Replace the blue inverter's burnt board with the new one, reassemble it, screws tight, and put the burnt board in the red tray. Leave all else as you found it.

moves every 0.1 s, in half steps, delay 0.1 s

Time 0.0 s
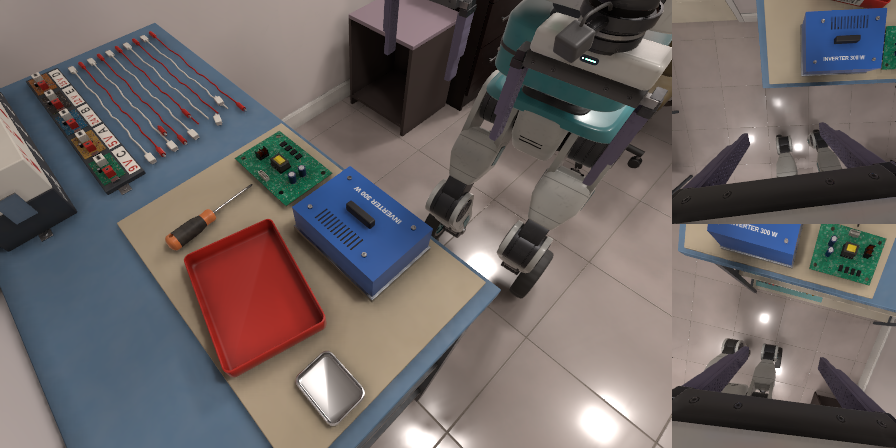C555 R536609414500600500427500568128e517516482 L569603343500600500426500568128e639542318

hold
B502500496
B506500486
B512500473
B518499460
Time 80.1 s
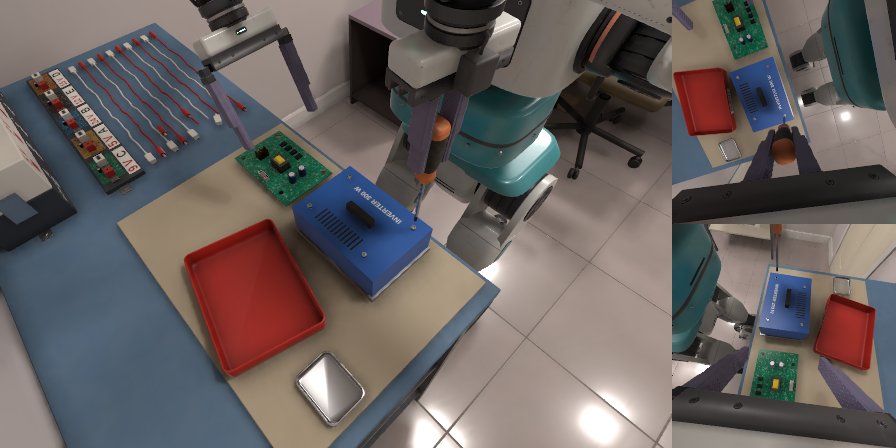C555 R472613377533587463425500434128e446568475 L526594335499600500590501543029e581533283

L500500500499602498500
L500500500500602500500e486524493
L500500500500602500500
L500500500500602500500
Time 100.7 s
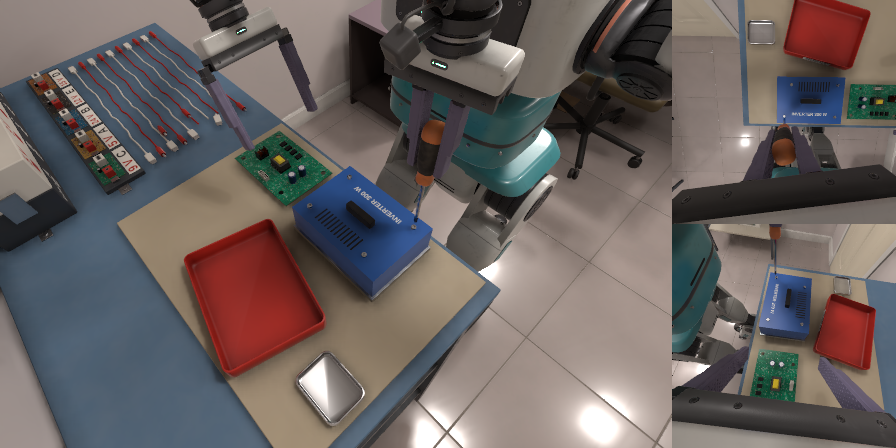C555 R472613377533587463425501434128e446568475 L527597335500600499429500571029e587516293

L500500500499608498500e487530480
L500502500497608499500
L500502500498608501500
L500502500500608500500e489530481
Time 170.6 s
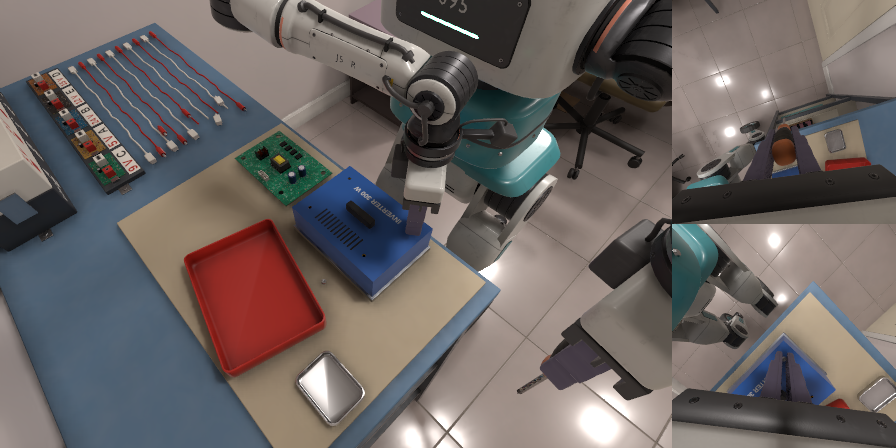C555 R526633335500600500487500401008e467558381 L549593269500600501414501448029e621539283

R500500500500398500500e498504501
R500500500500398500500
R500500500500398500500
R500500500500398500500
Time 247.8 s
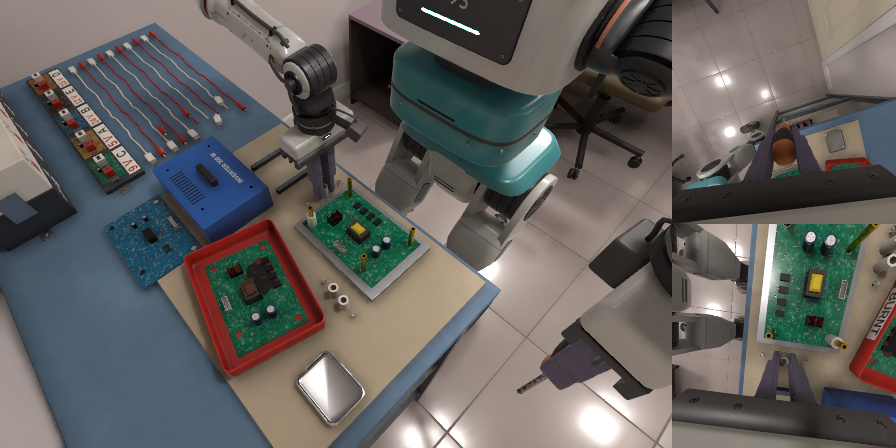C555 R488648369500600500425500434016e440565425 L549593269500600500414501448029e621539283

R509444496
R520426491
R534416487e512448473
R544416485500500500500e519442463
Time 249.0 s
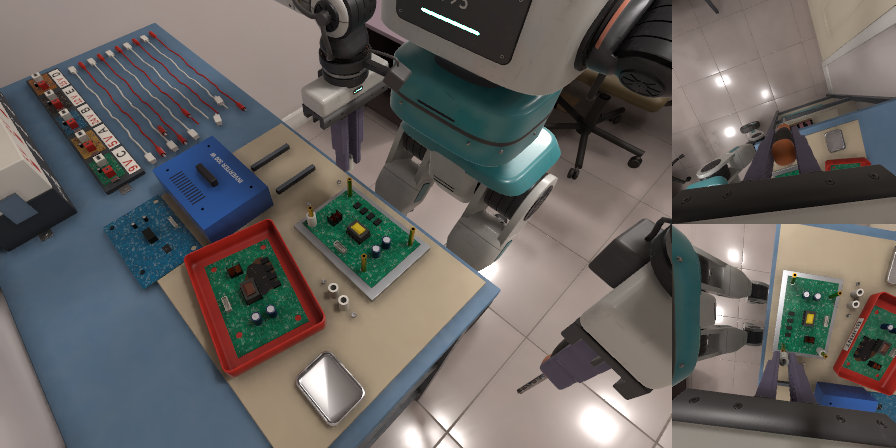C555 R500623364500600500425500434016e445550414 L549593269500600500414501448029e621539283

hold
R501508502
R501518502
R501528502
R501534502
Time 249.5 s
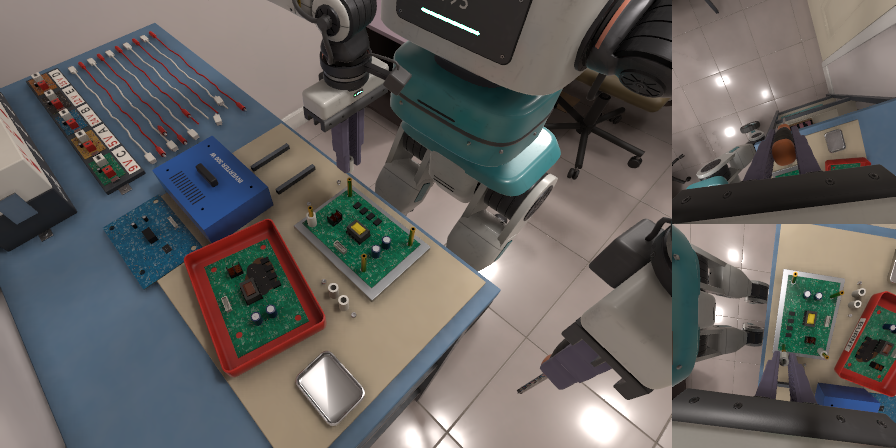C555 R500625364500600500425500434016e445551414 L549593269500600500414501448029e621539283

R500528500
R500518500
R500512500
R500508500
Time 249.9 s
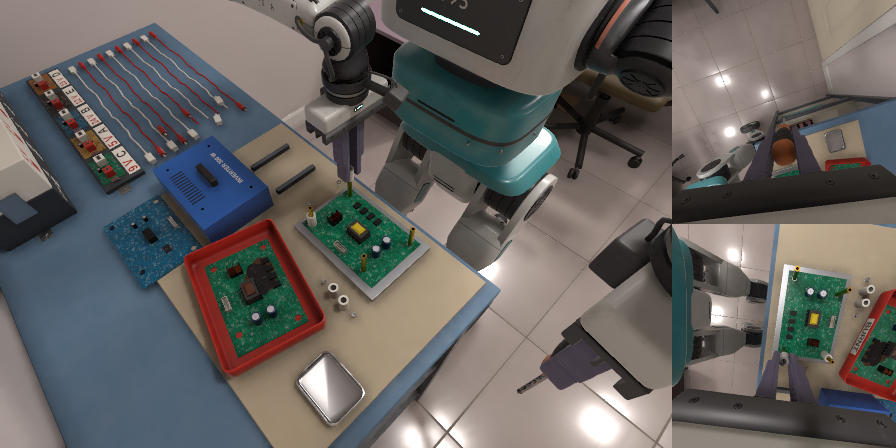C555 R500631364500600500425500434016e444555413 L549593269500600500414501448029e621539283

R500504500
hold
hold
R500512500
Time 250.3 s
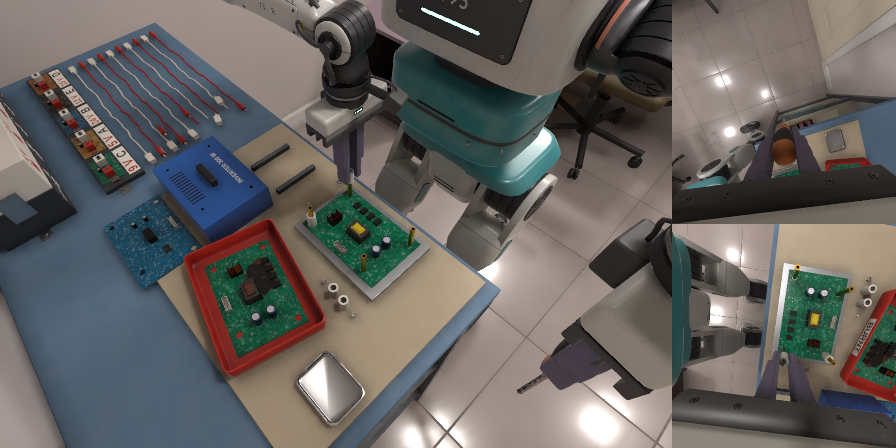C555 R500632364500600500425500434016e444555413 L549593269500600500414501448029e621539283

R500526500
R500538500
R500544500
R500538500
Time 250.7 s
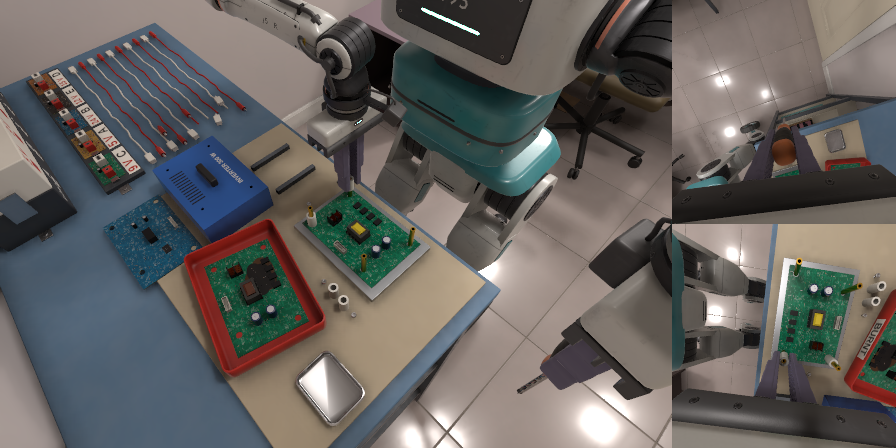C555 R501639364500600500425500434016e444558413 L549593269500600500414501448029e621539283

R500526500500500500514
R500514500
hold
hold
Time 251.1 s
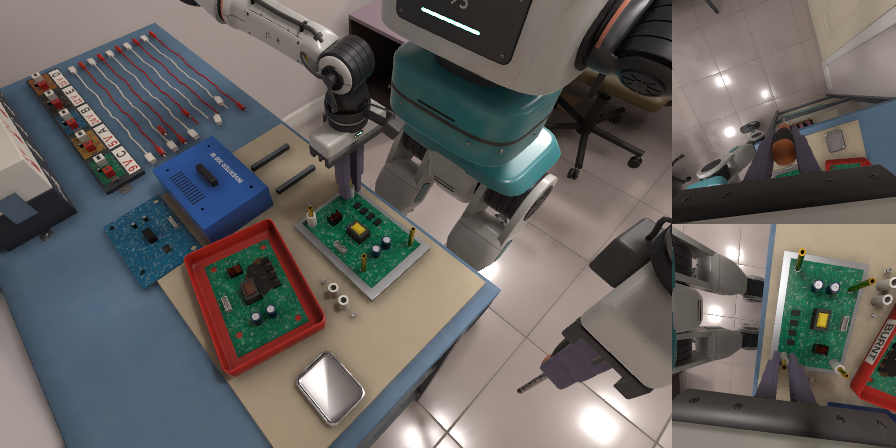C555 R501644365500600500425500434019e444562412 L549593269500600500414501448029e621539283

hold
hold
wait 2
R500484500
R500466500e500472504
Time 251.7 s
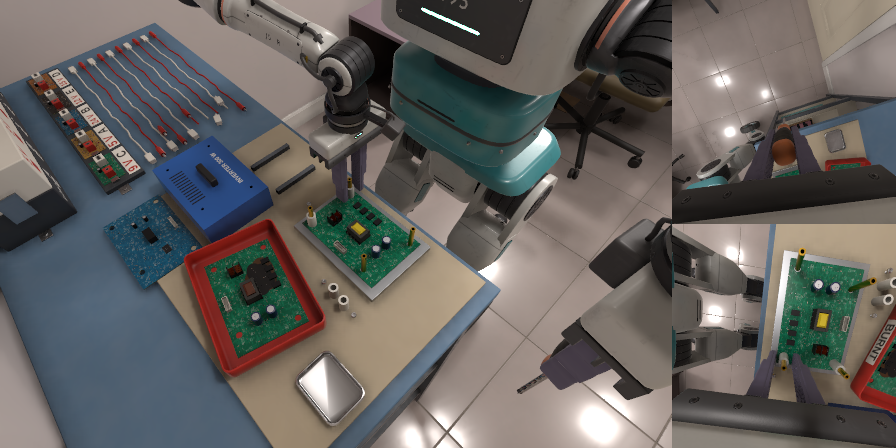C555 R500644364500600500425500434030e444562412 L549593269500600500414501448029e621539283

R500444500
R500432496
R498440470
R495458439
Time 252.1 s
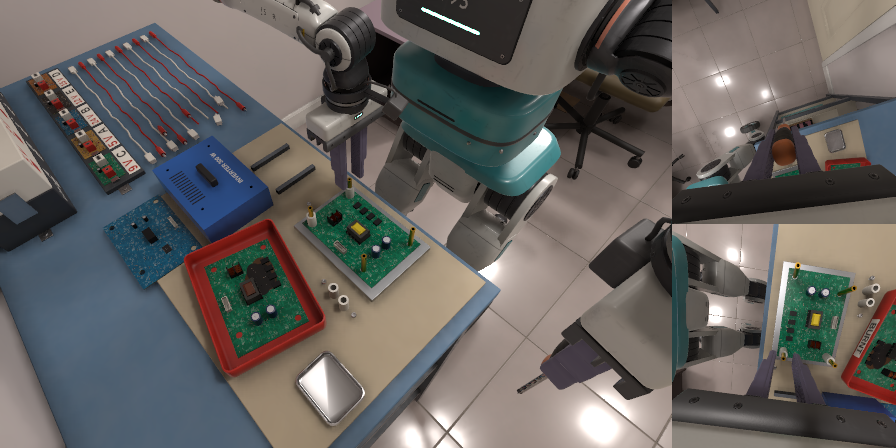C555 R500633364500600500425500434030e444555413 L549593269500600500414501448029e621538283

R496476415
R493488403
R493498398
R493506398
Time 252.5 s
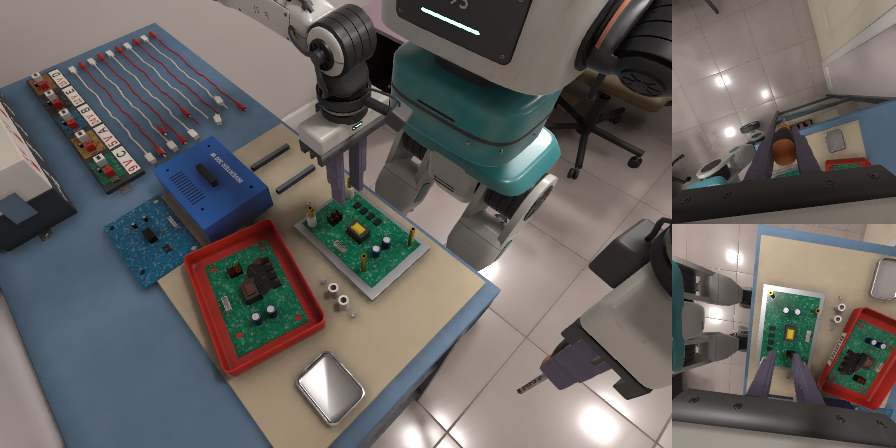C555 R499626347500600501425501434030e450553403 L549593269500600500414501448029e621538283

R493514398e544512440
R491522399e550510439
R493532403e551522443
R492544412
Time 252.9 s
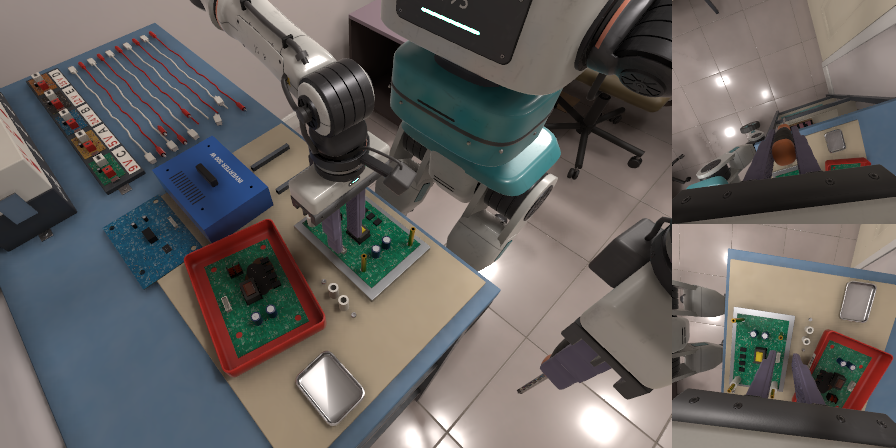C555 R497628324500600501425501434030e460556388 L549593269500600500414501448029e621538283

R493556433
R495558459
R498542479
R498524494
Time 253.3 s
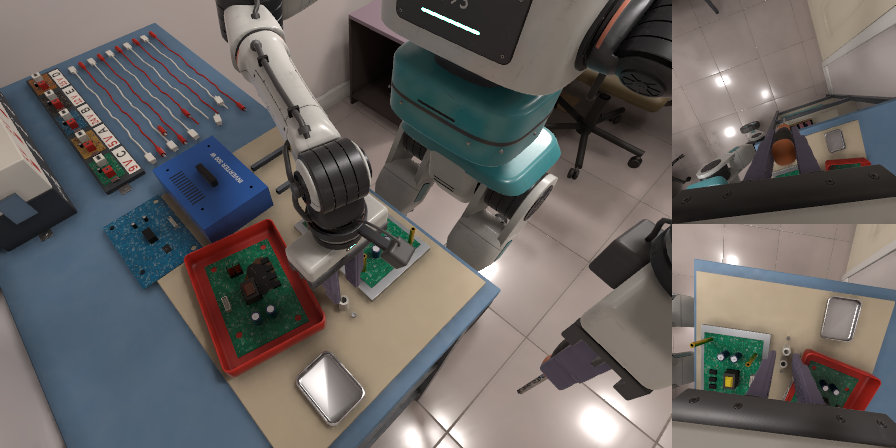C555 R496639310501600501425501434030e469564379 L549593269500600500414501448029e621538283

R500512500
hold
hold
hold
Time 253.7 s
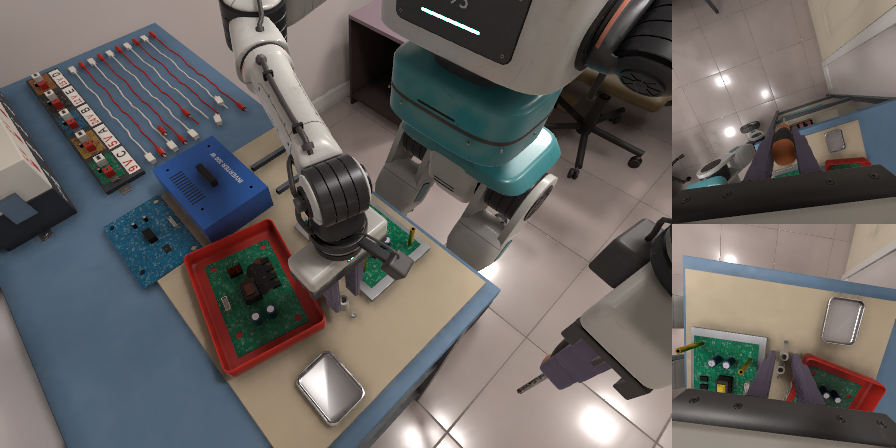C555 R496643309500600500425500434030e470566378 L549593269500600501414501448029e621538283

R500508500
R500518500
R500526500
R500528500
R500520500
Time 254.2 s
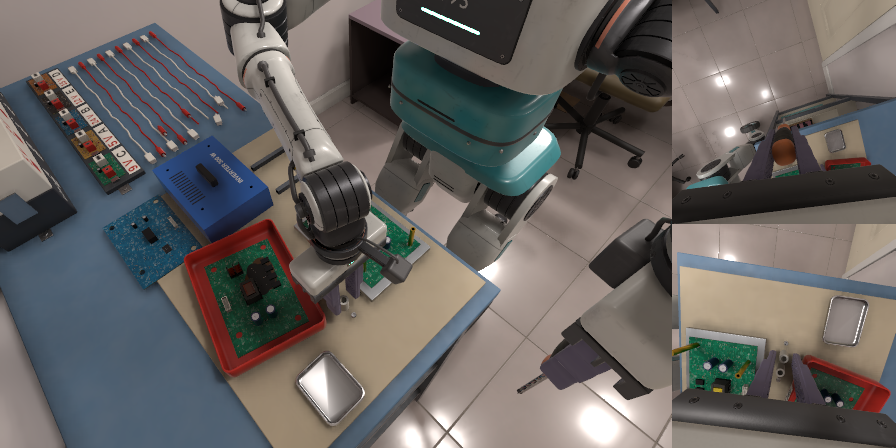C555 R496646309500600500425500434030e470568378 L549593269500600500414501448029e621538283

hold
hold
R500498500498500501470
hold
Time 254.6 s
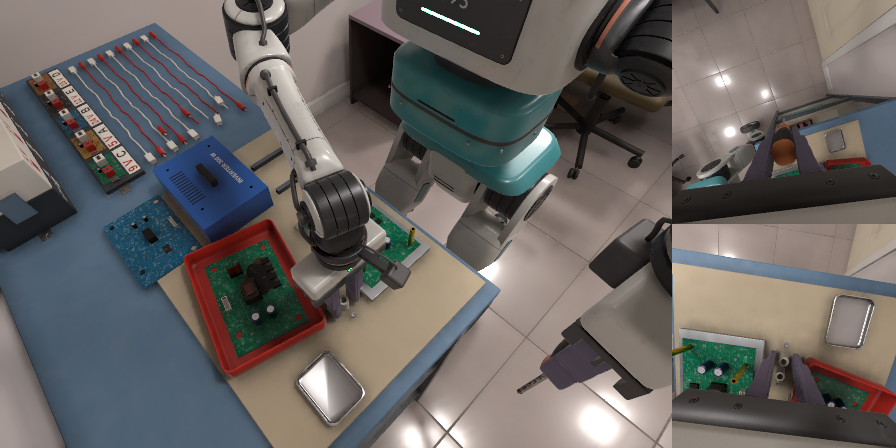C555 R496649309500600500425500434030e470569378 L549593269500600500414501448029e621538283

R498500501500500500500
hold
R500500500
hold
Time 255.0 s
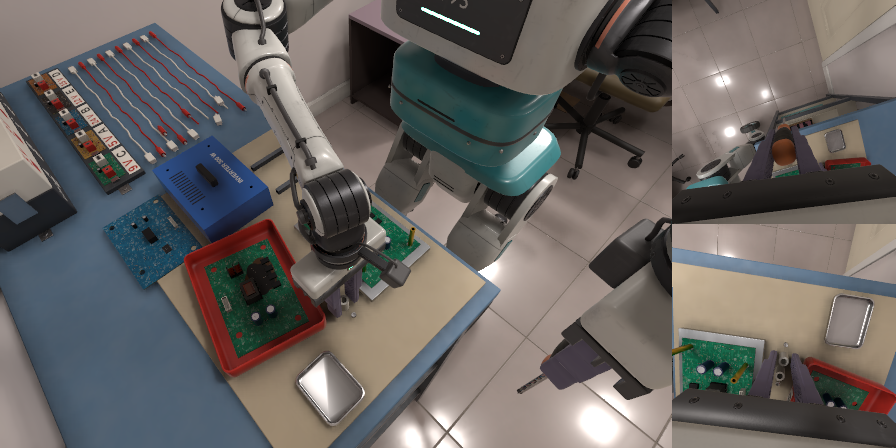C555 R496649309500600500425500434016e470569379 L549593269500600500414501448029e621538283

hold
hold
R500492500
R500482500
R500468500e497478499
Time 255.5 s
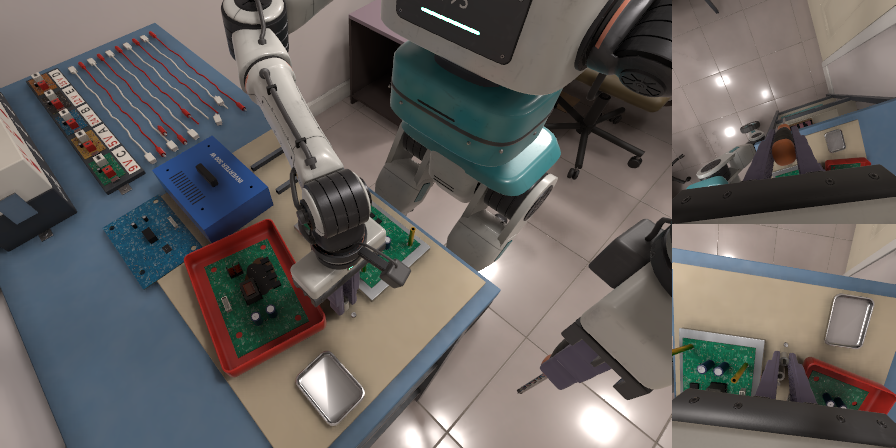C555 R496648309500600500425500434016e470569379 L549593269500600500414501448029e621538283

R503456501e498470501 Le500500500
R514446511e495464504
R526440526
R543440538
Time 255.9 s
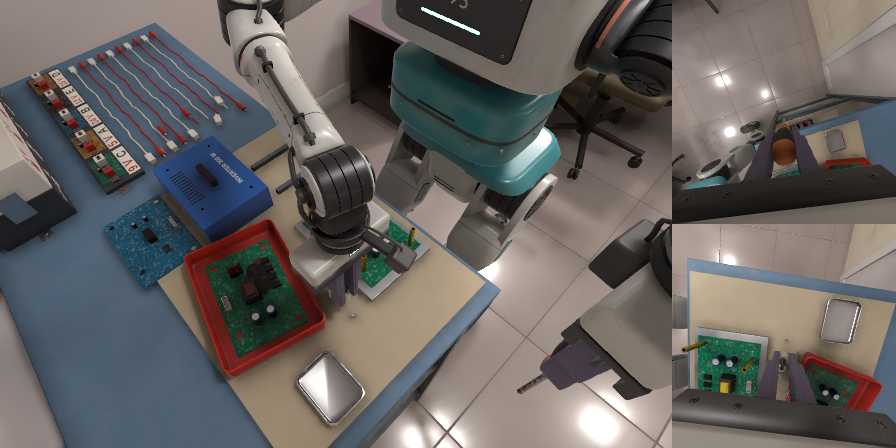C555 R497639310500600499425499434016e469563379 L549593269500600501414501448029e621539283

R556446548
R561454554
R565460559
R568466560e503472503
